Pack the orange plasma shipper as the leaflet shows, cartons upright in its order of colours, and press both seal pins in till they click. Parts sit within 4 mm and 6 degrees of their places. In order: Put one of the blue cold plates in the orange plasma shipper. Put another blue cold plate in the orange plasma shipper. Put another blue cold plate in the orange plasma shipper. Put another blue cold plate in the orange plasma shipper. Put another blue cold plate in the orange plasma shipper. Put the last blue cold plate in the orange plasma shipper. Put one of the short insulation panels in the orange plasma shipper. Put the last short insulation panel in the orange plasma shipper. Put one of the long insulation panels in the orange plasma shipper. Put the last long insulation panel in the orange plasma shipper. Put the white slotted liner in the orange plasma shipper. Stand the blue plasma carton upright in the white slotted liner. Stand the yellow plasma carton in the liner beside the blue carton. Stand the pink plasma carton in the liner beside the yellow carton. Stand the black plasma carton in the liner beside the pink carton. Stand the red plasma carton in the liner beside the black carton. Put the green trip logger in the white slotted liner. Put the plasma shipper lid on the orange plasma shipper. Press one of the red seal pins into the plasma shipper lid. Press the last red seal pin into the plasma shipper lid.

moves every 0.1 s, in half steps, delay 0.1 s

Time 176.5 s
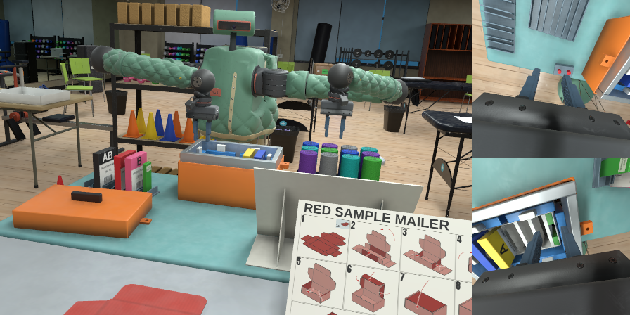C516 R468590624500600500404500526036e362524693 L591579615500600500403500522040e675544708

R396514498500504500500e445516539
R400514498500504500500e451518537
R398512496
R396514498500502502500
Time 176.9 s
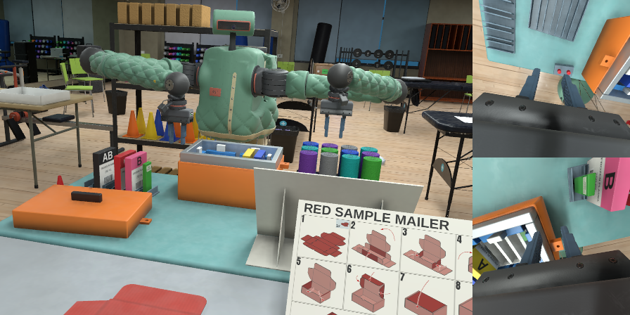C516 R446594622501600500404501529036e348526703 L591579615500600500403500522040e675544708

R398514498500504502500
R398516498500504500500e461516537
R408514498e467512533
R422508498500502500500e475512526
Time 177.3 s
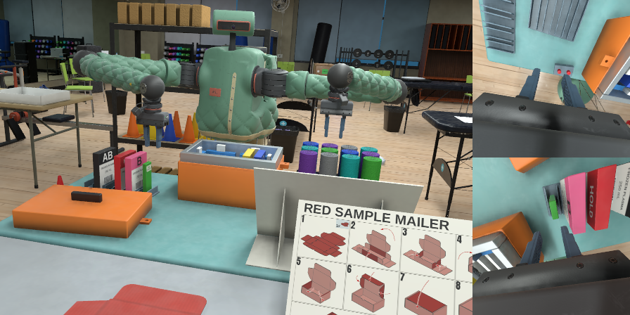C516 R423598621500600500405500531036e337529714 L591579615500600500403500522040e675544708

R446506499
R468502499
R488500502
hold
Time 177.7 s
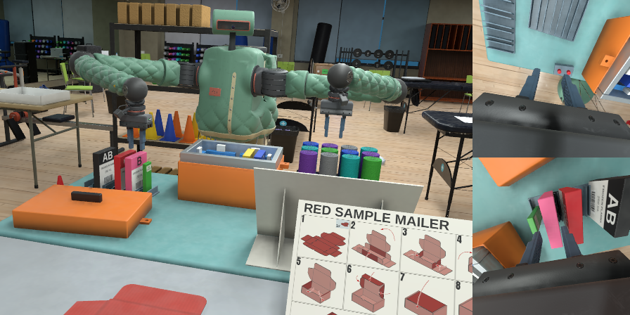C516 R411600621501600500405500531036e332530719 L591579615500600500403500522040e675543708

hold
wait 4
R500496502
hold
hold
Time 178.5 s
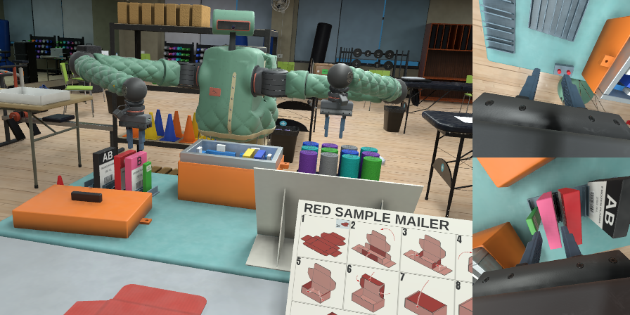C516 R410600621500600500405500531036e332530719 L591579615500600500403500522040e675544708

hold
R498508504498502500500
R498520502
R498532502
R500538502
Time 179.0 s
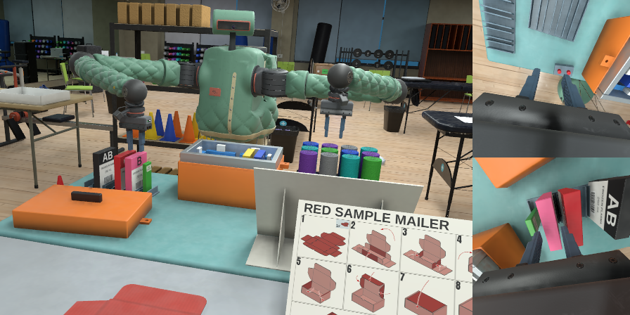C516 R410602621500600500405500532036e331532720 L591579615500600500403500522040e675544708

R500530502
R498518502e510510486
hold
R500500504
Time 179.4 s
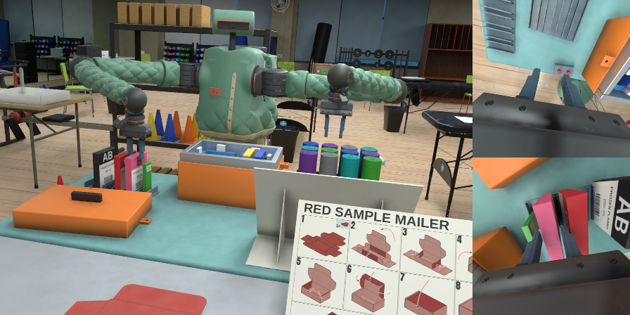C516 R410609621500600500405500532036e332535719 L591579615500600500403500522040e675544708

hold
R498498502500500500464
R498498502
hold
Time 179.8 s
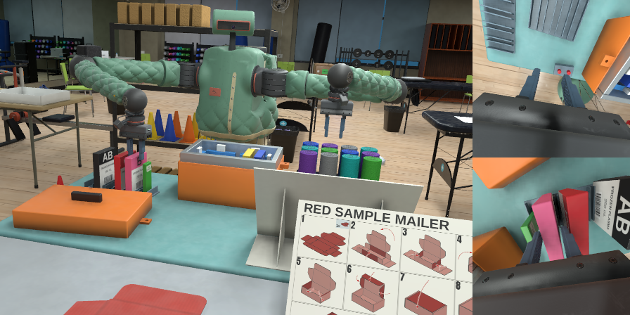C516 R410609621500600500405500532036e332535719 L591579615500600500403500522040e675544708

hold
hold
hold
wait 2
R500480504
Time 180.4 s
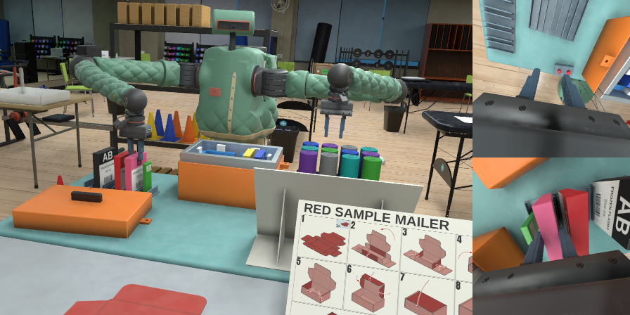C516 R410609621500600500405500532028e332535719 L591579615500600500403500522040e675544708

R500460504
R500428502
R498402502e510460494
R498390502e510448498
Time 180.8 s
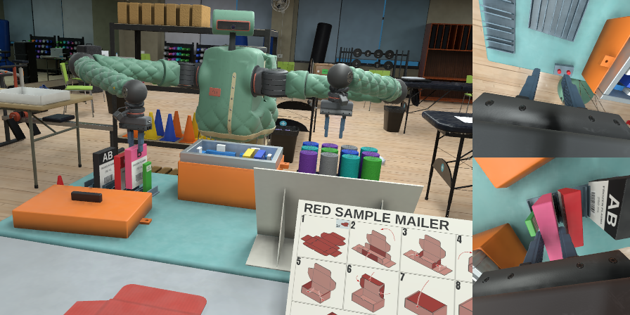C516 R410599621500600500405500532028e331532720 L591579615500600500403500522040e675544708

R500388502
R502386502
R508390502
R528396505e528454481
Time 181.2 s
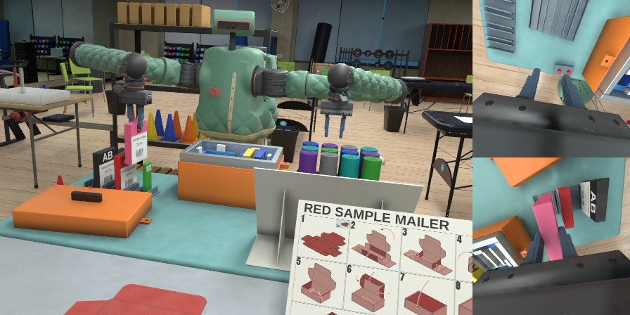C516 R411575621500600500405500532028e332521721 L591579615500600500403500522040e675544708

R552408507e537452473
R576434507500498500500e545466461
R594456510500496500500e553480449
R604480510e557486445
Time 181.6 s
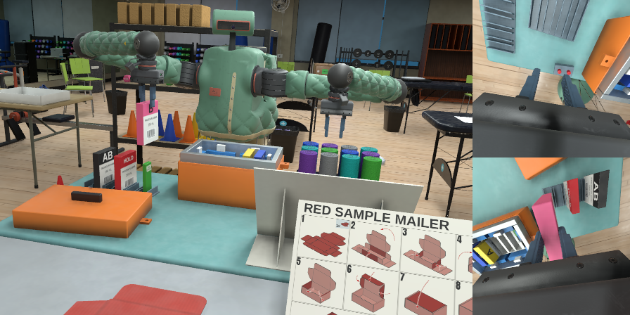C516 R424559622500600500405500531028e338510717 L591579615500600500403500522040e675544708

R606490510498496500500e559490445
R606496512e563494443
R604496514500496500500e565494445
R608496514e571494443
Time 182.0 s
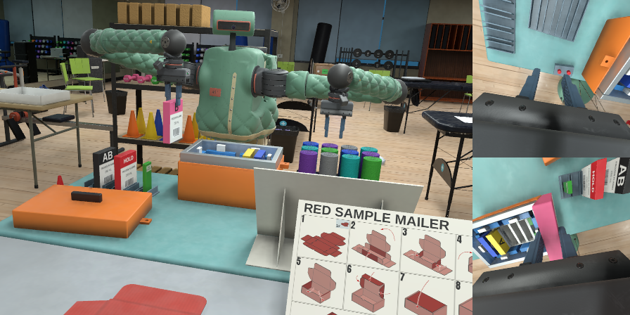C516 R448557623500600500404500529028e349507708 L591579615500600500403500522040e675544708

R604496512500496500500e571496445
R606496512e573498447
R604496512500496498500e577498449
R606496512500496498500e583498450
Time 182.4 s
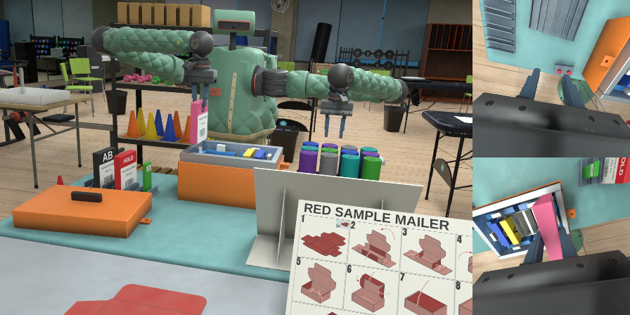C516 R471557626500600500404500526028e364504697 L591579615500600500403500522040e675543708

R608494512498496500500e587498452
R606498512498496500500e589500454
R602506512500496500500e589506456
R580534510e571522461
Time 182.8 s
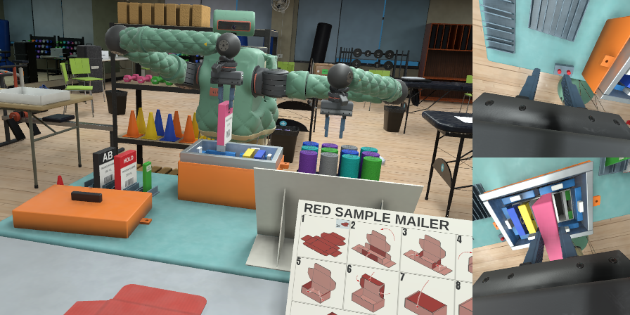C516 R495558627500600500403500523028e381502688 L591579615500600500403500522040e675544708

R554566507e549540467
R524578504e526548475
R504572504e510546482
R498552504e508538486
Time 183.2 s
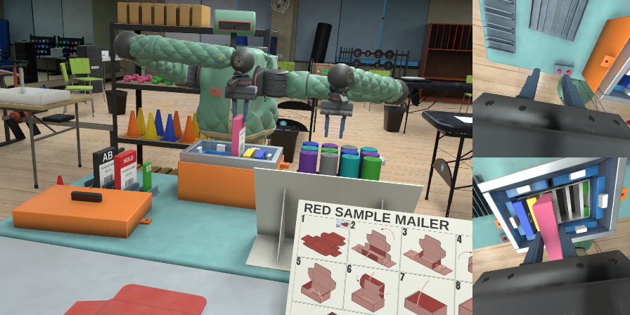C516 R506573628500600500403500523028e390508682 L591579615500600500403500522040e675544708

R498528504e510528488
R500510504e510516492
Re510508494
hold
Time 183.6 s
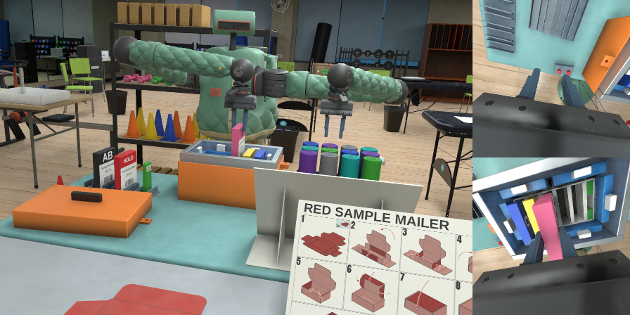C516 R505579628500600500403500523028e390512681 L591579615500600500403500522040e675544708

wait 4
R498496502
hold
hold
hold
R498502504500498498500
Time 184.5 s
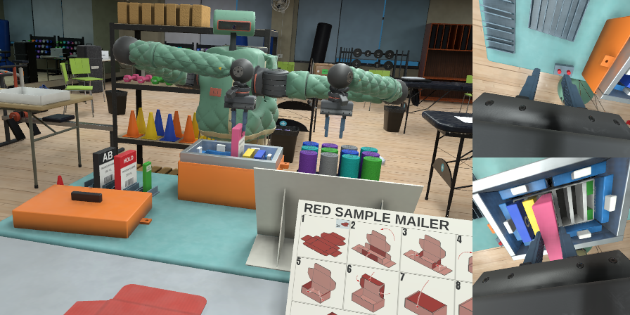C516 R505579628500600500403500523028e390512681 L591579615500600500403500522040e675544708

R498510504
R498516502
R498520502
R500530502
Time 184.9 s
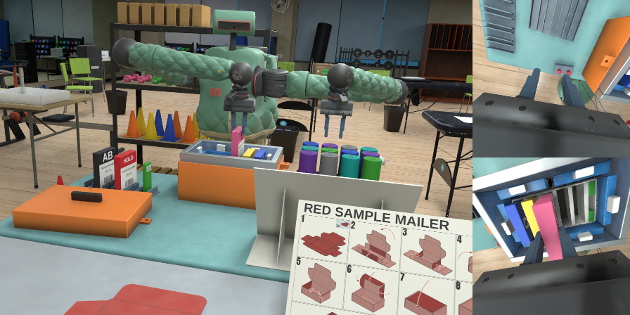C516 R505583628501600500402501522028e390514680 L591579615500600500403500522040e675544708

R500542504
R498552504e512532488
R498556504e512534488
R500550502e514534488
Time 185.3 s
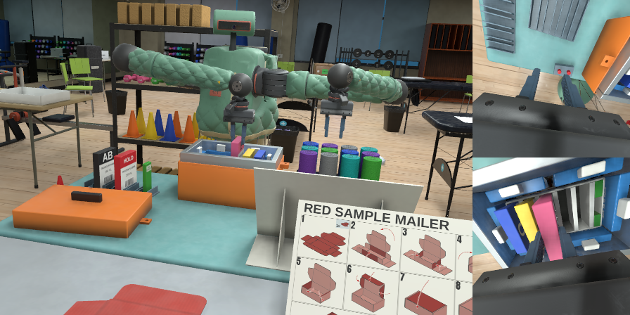C516 R505594628500600500402500522028e390519679 L591579615500600500403500522040e675544708

R500542504
R498530504
R498516504
R500506502
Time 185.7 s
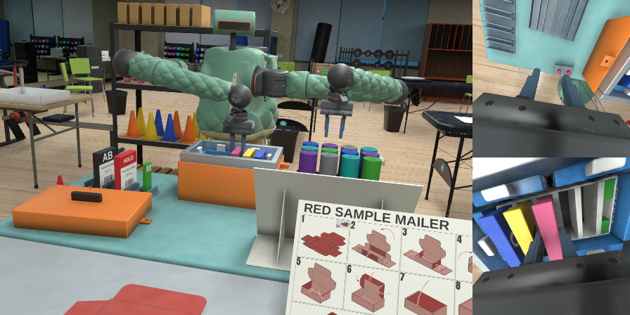C516 R505603628501600500402501522028e390525678 L591579615500600500403500522040e675544708

R500498502
hold
hold
R498498502500500500510
R500500502500500500505
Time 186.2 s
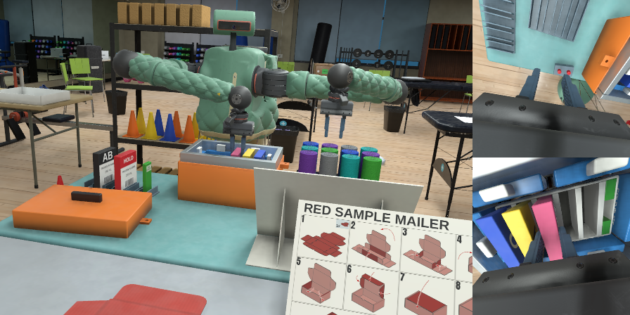C516 R505604628500600500402500522028e390525678 L591579615500600500403500522040e675544708

hold
hold
R498488504
R498470504
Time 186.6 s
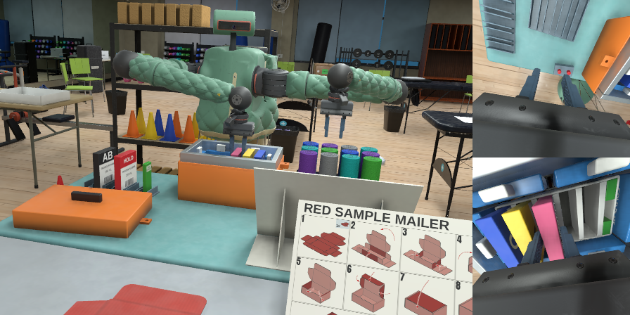C516 R505603628500600500402500522033e390525678 L591579615500600500403500522040e675544708

R484450504498500500503
R460434503e474470515
R432440505e452474525
R406466506500502500500e435492531
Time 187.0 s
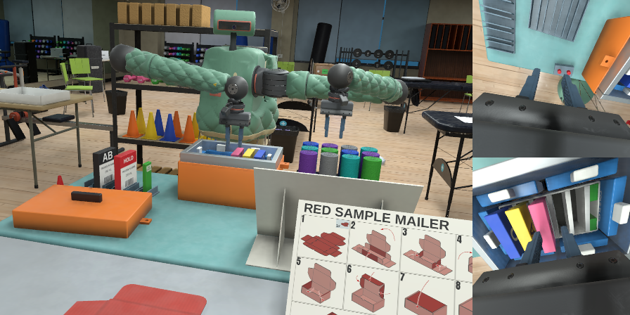C516 R499593628500600499402500522036e386520680 L591579615500600500403500522040e675544708

R390490504502504500500e423506537
R386496504e425508539
R390500506500502500500e425508543
R392502506
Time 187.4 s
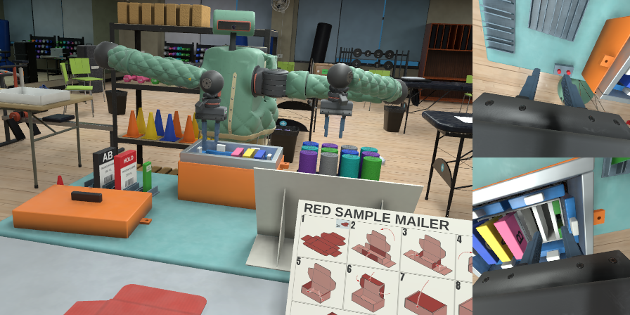C516 R476591629501600500403501524036e368518690 L591579615500600500403500522040e675544708

R390502506500504500500
R390504506e435514547
R392506506e441510547
R392506504500502502500e443516547
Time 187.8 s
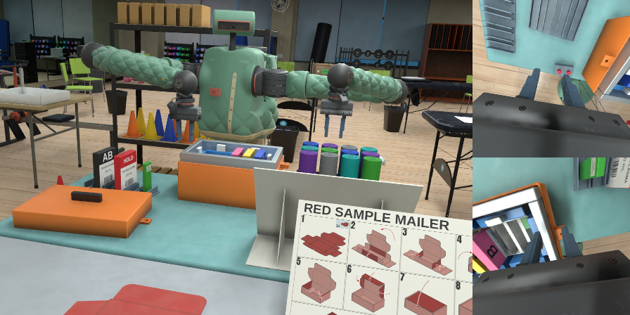C516 R452592630501600499403501526036e351520702 L591579615500600500403500522040e675544708

R390508504500504502500e445516549
R390508506e449516549
R388508506500504500500e451516551
R392508506e455518549
